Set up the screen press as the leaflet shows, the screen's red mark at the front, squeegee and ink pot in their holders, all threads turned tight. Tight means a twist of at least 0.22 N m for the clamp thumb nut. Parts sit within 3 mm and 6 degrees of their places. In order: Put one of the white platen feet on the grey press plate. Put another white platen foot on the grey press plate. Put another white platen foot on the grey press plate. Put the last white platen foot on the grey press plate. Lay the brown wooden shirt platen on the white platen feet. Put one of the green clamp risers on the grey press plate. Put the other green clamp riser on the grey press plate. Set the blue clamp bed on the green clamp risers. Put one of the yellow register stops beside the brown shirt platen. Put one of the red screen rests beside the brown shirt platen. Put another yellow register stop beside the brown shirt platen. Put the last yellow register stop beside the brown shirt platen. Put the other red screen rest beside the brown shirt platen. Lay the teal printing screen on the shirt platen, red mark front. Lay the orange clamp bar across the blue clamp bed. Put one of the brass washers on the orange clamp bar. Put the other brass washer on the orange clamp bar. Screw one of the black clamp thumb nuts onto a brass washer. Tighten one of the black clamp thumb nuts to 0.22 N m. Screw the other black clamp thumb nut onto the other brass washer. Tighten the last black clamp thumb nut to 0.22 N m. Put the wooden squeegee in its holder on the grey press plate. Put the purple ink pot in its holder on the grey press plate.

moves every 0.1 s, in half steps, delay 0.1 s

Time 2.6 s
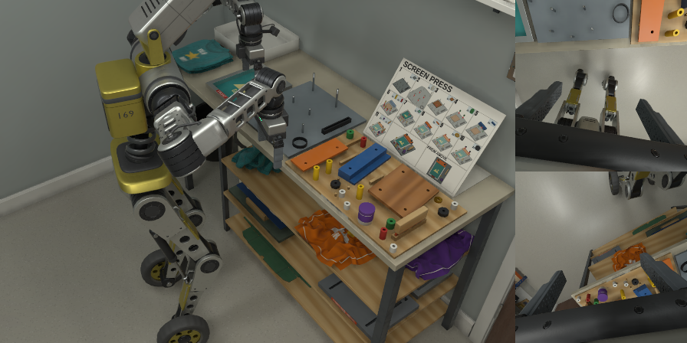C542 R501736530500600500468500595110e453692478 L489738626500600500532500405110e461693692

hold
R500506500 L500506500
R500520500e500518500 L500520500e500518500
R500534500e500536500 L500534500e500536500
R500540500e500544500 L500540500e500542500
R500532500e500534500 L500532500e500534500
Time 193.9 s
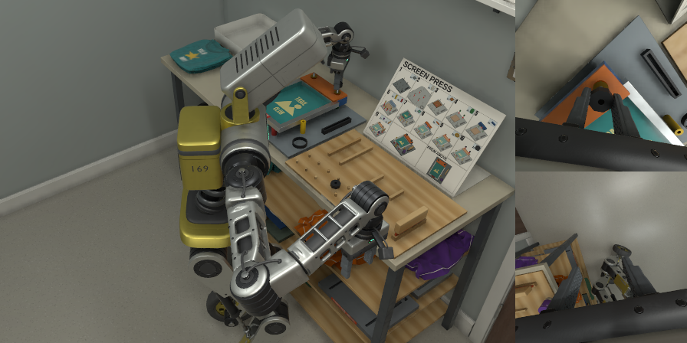C542 R550753448500600500419500442060e493725413 L569787689500600500465500406031e499738670

L498518500
L500516500
L500510500
hold
hold
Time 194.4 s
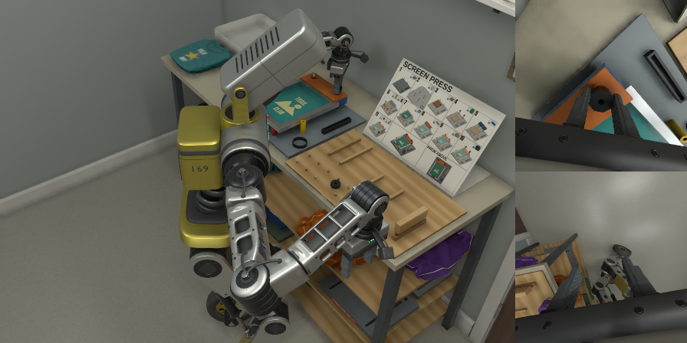C542 R550753448500600500419500442060e493725413 L569791689500600500465500406031e499739670

L500500500500548500504
L500500500500594500500
L500500502500612500500
L500500502500614500500
L500500502502614500500
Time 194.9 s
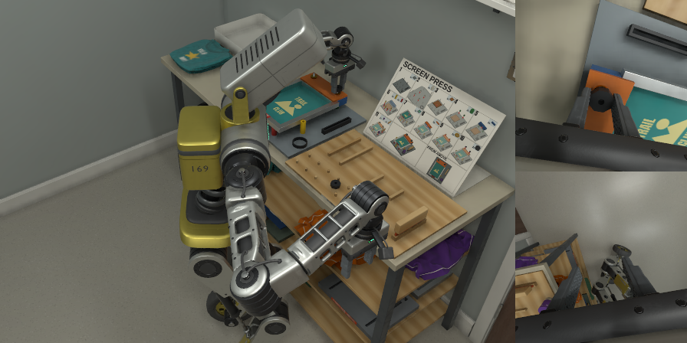C542 R550753448500600500419500442060e493725413 L569791689500600500415500447031e499739670

L500500502502614500500
L500500502500614500500
L500500502500614500500
L500500500502614500500
L500500500500614498500
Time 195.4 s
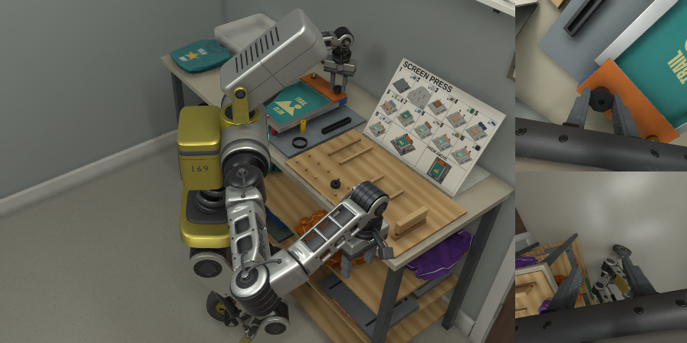C542 R550753448500600500419500442060e493725413 L569791689500600500412500547031e500739670

L500500500500614500500
L500500500500614500500
L502500500500614500500
L500500500500616500500
L500500500500616498500
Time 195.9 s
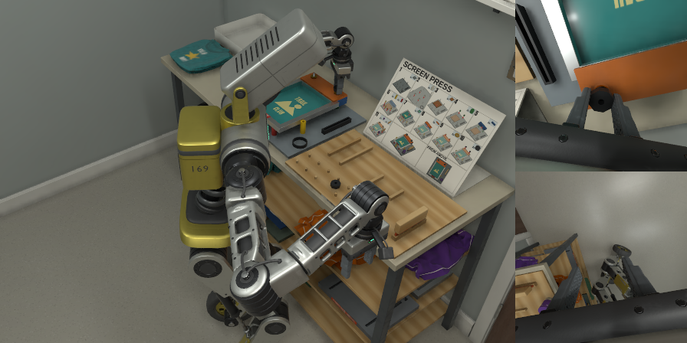C542 R550753448500600500419500442060e493725413 L569791689500600500497500600031e499738670

L500500500500614498500
L500500500500614500500
L500500500500614500500
L500500500500614500500
L500500500500614500500
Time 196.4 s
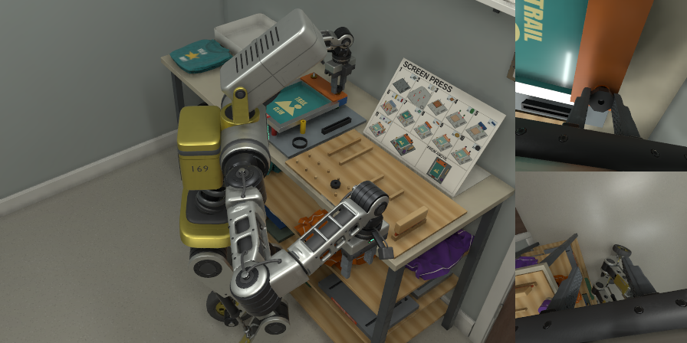C542 R550753448500600500419500442060e493725413 L569791689500600500585500552031e499738670

L500500500500614500500
L500500500500614500500
L500500500500616498500
L498500500500616498500
L498500500500614500500
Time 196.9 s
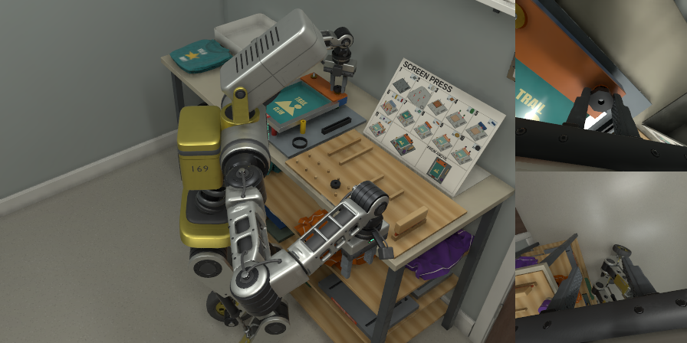C542 R550753448500600500419500442060e493725413 L569791689500600500587500451031e499738670

L500500500500606500500
L500500500500568500500
L500500500500526500510
hold
hold
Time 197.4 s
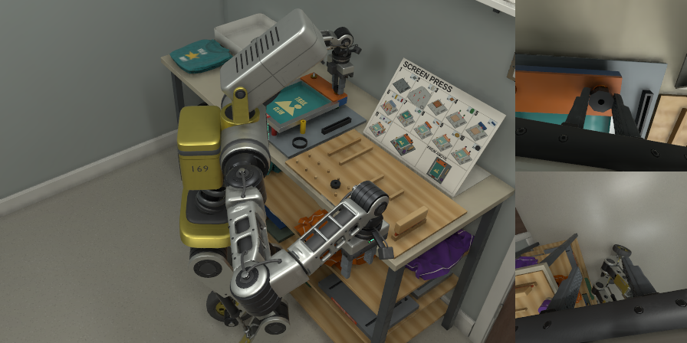C542 R550753448500600500419500442060e493725413 L569791689500600500543500410042e499737670

hold
L500500500500492500500
L500500500500452500500
L500500500500410500500
L500500500500390500500
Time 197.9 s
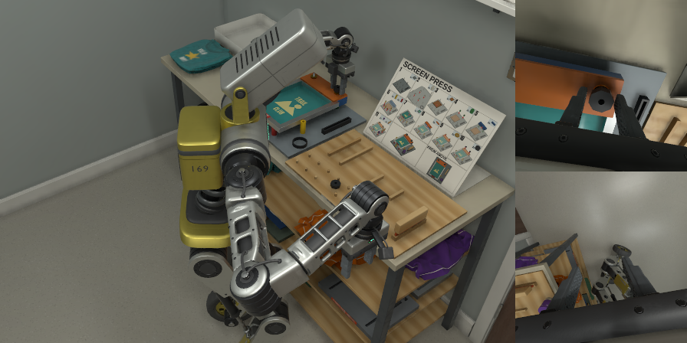C542 R550753448500600500419500442060e493725413 L569791689500600500563500422041e499737670

L500500500500386500500
L500500500500386500500
L500500500500386500500
L500500500500386500500
L500500500500386500500
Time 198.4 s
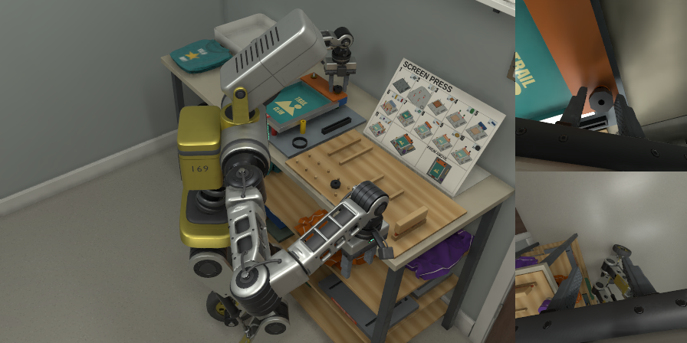C542 R550753448500600500419500442060e493725413 L569791689500600500600500505041e499738670

L500500500500386500500
L502500500500384500500
L502500500500384500500
L500502500500386498500
L500500500500386498500
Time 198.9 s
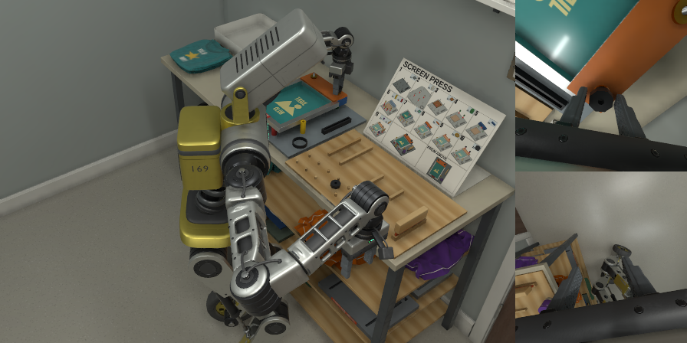C542 R550753448500600500419500442060e493725413 L569791689500600500535500594041e499739670

L500500500500386500500
L500500500500386500500
L500500500500386500500
L500500500500384500500
L500500500498384500500
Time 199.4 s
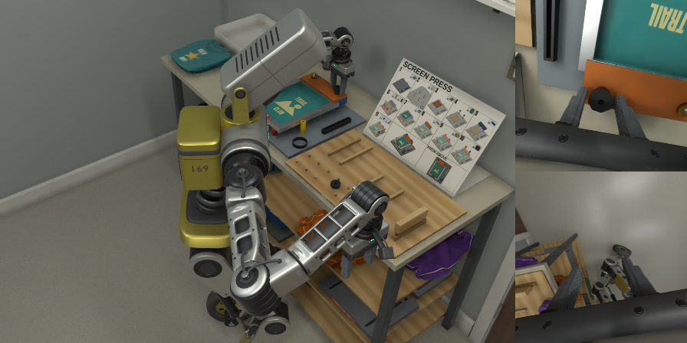C542 R550753448500600500419500442060e493725413 L569791689500600500436500577041e499739670

L500500500498386500500
L500500500500386500500
L500500500500386500500
L500500500500386500500
L500500500500386500500
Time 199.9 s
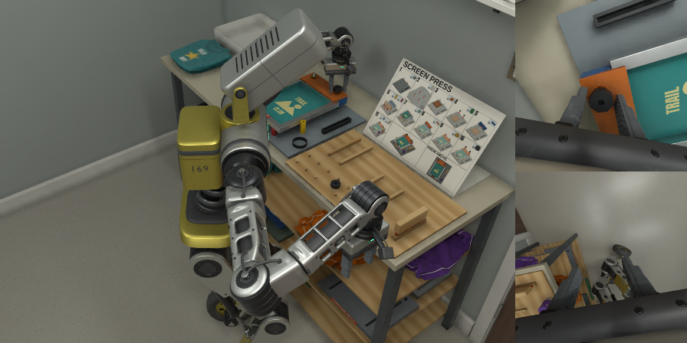C542 R550753448500600500419500442060e493725413 L569791689501600500402501482041e499740670

L500500500500384500500
L500500500498384500500
L500500500498394500500
L498500500500432500500
L498500500500474500485
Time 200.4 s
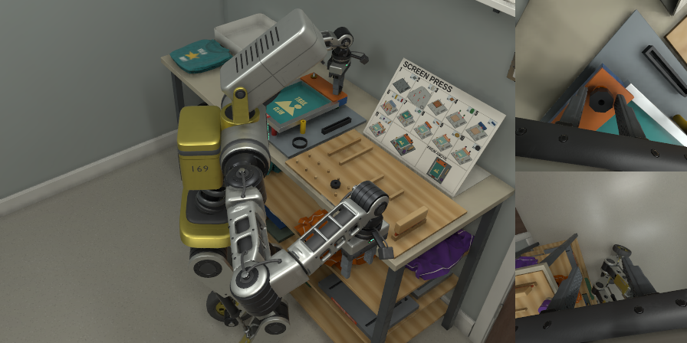C542 R550753448500600500419500442060e493725413 L569791689500600500462500407041e499740670

L500500500
hold
hold
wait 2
L500500500500548500500
L500500500500594500500
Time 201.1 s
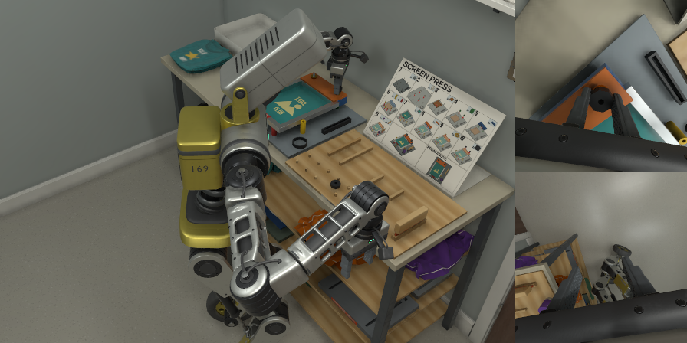C542 R550753448500600500419500442060e493725413 L569791689501600500464500407031e499740670

L500500500500614500500
L500500500500614500500
L500500500500614500500
L500500500502614500500
L500500500502616500500
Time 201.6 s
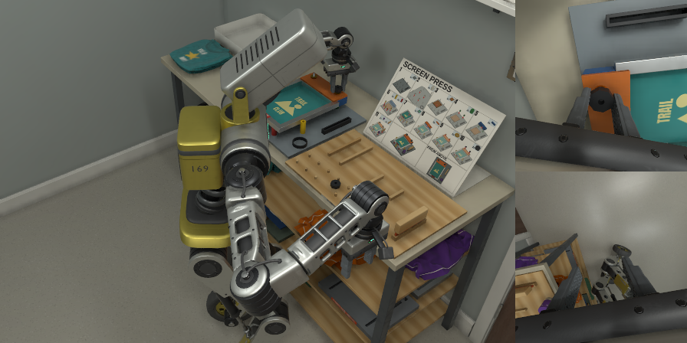C542 R550753448500600500419500442060e493725413 L569791689500600500401500484031e499740670

L500500500500616500500
L500500500500614500500
L500500500500614500500
L500500500500616500500
L500500500502616500500
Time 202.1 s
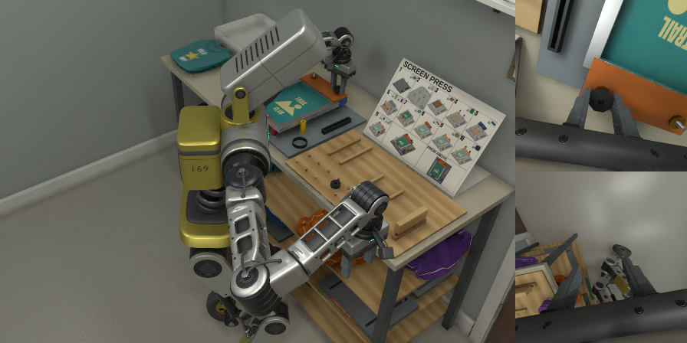C542 R550753448500600500419500442060e493725413 L569792689500600500438500578031e499739670

L498500500500614500500
L498500500500614500500
L498500500500614500500
L498500500500614500500
L498500500500616500500
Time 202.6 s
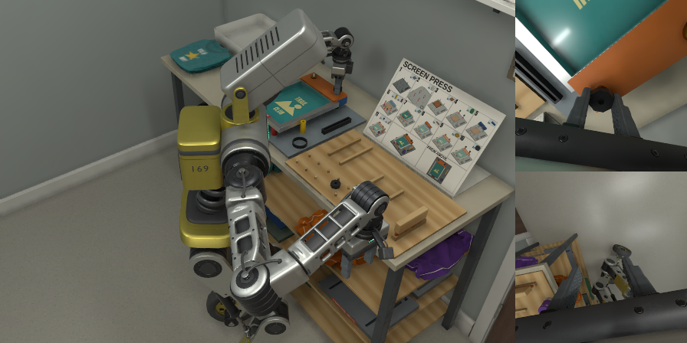C542 R550753448500600500419500442060e493725413 L569792689500600500537500593031e499739670

L498500500500616500500
L498500500500614500500
L498500502500614500500
L500500502500614500500
L500500502500614500500
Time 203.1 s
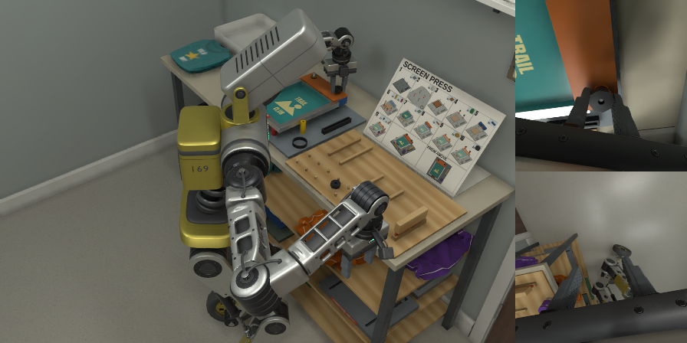C542 R550753448500600500419500442060e493725413 L569792689500600500599500513031e499738670

L500500502500616498500
L500500502500616498500
L500500502500614500500
L500500502500606500500
L500500502500568498500
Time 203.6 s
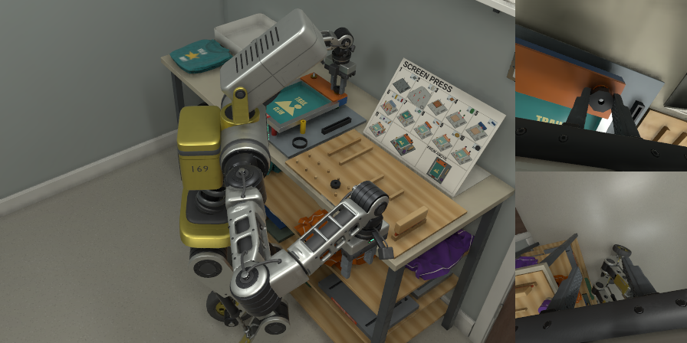C542 R550753448500600500419500442060e493725413 L569792689500600500560500420031e499738670

L500500502500526498510
hold
hold
hold
L500500500500492500500
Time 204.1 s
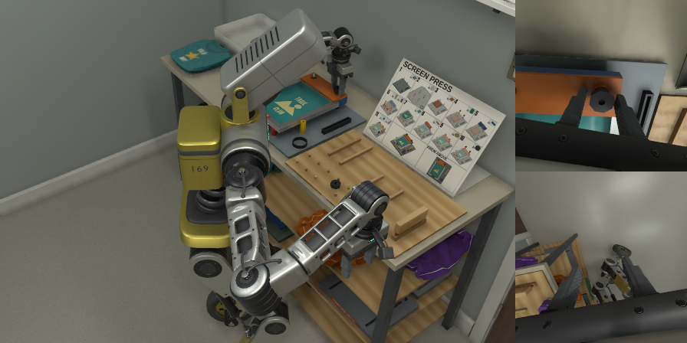C542 R550753448500600500419500442060e493725413 L569792689501600499543499410041e499738670

L500500500500452500500
L500500500500410500500
L500500498500390500500
L500500498500386500500
L500500500500386500500
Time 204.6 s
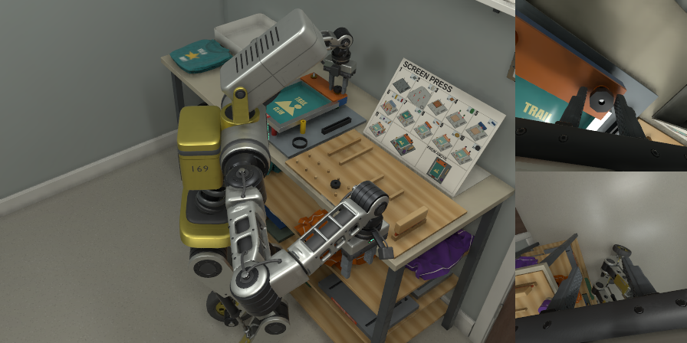C542 R550753448500600500419500442060e493725413 L569792689501600500589499454041e499738670

L502500500498386500500
L502500500498386500500
L500500500500384500500
L500500500500384500500
L500500500500386500500
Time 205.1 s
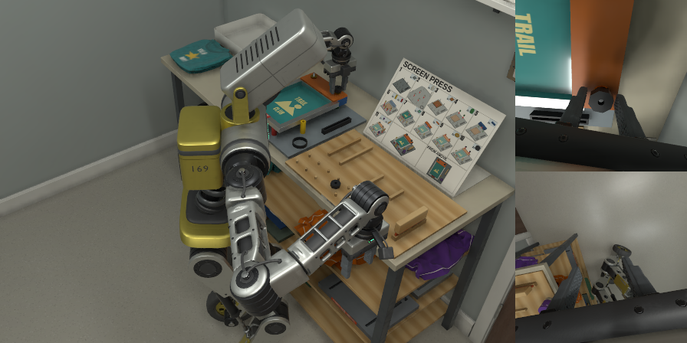C542 R550753448500600500419500442060e493725413 L569792689500600500584500555041e499738670

L500500500500386500500
L500500500500386500500
L500500500500386500500
L500500500500386500500
L500500500500384500500
